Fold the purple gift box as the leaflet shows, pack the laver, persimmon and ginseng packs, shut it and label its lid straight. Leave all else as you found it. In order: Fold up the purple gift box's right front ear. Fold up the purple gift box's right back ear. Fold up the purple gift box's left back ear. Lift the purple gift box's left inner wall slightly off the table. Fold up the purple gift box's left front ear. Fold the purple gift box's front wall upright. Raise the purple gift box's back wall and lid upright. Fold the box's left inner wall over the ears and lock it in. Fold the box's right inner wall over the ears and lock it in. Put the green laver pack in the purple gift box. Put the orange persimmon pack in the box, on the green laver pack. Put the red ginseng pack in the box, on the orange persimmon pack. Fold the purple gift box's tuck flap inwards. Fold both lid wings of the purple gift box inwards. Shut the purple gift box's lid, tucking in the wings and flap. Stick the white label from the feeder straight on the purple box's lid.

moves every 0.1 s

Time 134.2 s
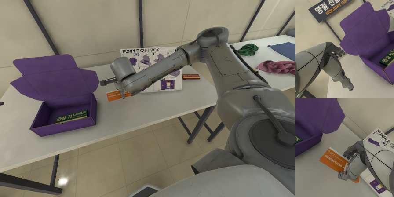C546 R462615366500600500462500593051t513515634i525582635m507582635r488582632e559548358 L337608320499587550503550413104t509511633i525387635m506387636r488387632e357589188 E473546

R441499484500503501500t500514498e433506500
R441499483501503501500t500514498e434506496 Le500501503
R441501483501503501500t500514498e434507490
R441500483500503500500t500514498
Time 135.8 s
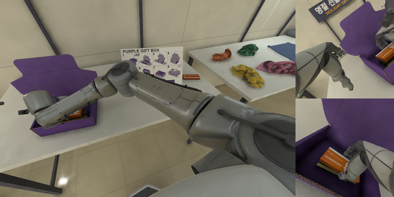C546 R390638348500600500474500597051t513515634i525582635m507582635r489582631e485567332 L337609321499587550503550413104t509511633i525387635m506387636r488387632e358590189 E473546

R502515500t500514498
R502507500500500500500t500514498
R502501500t500514498
Rt500514499
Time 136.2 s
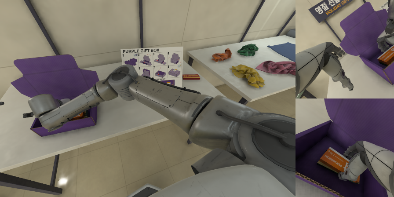C546 R390642348500600500474500597052t513514634i525582635m507582635r489582631e484570331 L337609321499587550503550413104t509511633i525387635m506387636r488387632e358590189 E473546

Rt500514499i499493499r500499500
R502500500t500511499i499495499m500496499
Rt500504500i500498500m500499500
Rt500500499i500501500m500501500r500501500
Rt500499500
Ri500501500m500501500r500501500
Rt500499500i500501500m500501500r500501500
Rt500498500i500503500m500503500r500503500
Rt499494500i500508500m500508500r500508500
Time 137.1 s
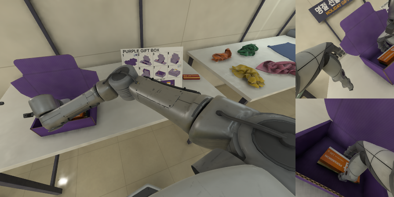C546 R390643348500600500474500597057t512512634i525585635m507585635r489584631e484571331 L337609321499587550503550413104t509511633i525387635m506387636r488387632e358590189 E473546

Rt499493500i500511500m500511500r500511500
Rt499491500i500511500m500511500r500512500
Rt499491500i500511500m500511500r500511500
Rt498490500i500510500m500511500r500511500
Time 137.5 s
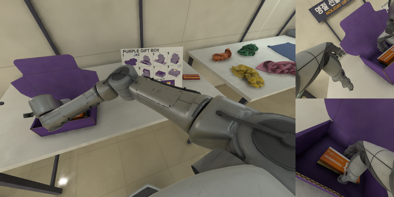C546 R390643348500600500474500597081t511501634i525599636m507598636r489599631e484571331 L337609321499587550503550413104t509511633i525387635m506387636r488387632e358590189 E473546

Ri500508500r500508500
Rt500498500i500504500
hold
hold
R501495500
